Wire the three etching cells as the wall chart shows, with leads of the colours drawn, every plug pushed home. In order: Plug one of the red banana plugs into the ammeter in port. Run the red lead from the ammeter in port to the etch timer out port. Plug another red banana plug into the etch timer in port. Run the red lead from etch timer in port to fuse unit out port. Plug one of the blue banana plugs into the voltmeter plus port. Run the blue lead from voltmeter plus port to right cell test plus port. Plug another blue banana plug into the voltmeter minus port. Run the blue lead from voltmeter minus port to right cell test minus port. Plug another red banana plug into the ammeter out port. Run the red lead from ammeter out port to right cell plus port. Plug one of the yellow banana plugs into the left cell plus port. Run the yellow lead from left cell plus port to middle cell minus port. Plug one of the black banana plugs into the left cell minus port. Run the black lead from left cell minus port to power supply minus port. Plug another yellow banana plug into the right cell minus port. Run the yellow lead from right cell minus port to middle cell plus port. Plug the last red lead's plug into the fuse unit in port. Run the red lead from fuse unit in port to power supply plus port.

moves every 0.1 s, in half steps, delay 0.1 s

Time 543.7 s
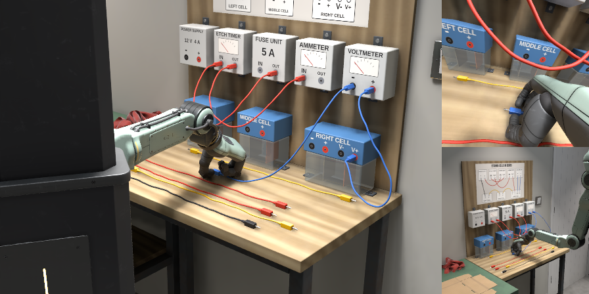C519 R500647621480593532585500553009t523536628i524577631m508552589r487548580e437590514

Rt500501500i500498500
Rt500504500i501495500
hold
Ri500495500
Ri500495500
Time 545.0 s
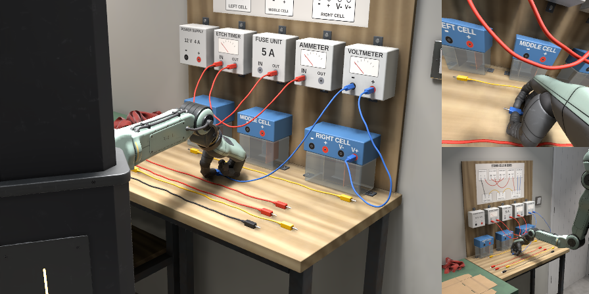C519 R500647621480593532585500553000t523542627i526568630m508552585r487548575e437590514

R505472486502508498500t501513494i501487492m500500496r500501497
R509460471502514496500t501509496i501491494m500500496r500501497
R517462447503526492500t501507497i502492496m500500496r500501497
R525472426501536488500t501509496i502490495r500501497
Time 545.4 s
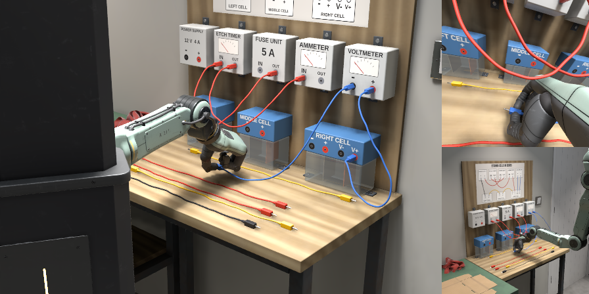C519 R502641616485593534589498546000t522541628i524567631m508553579r487549571e435591511

R532482417504542484500t501511495i502489493m500501498
R539488411504548484500t501513494i502487492r500501498
R545488410501550486500t502515493i503486491m500501499r500502499
R553486413499550486500t502516492i503484490
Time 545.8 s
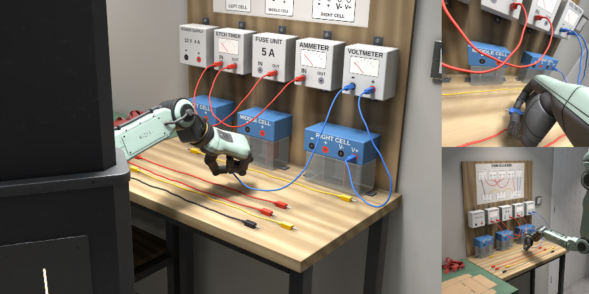C519 R510637597507592538598487514000t522541628i524567631m508553576r487550568e426593500

R566480424499548486500t503517491i504483489
R579472437497546488500t502518491i503482489
R588466448497544490500
R593464457497542492500
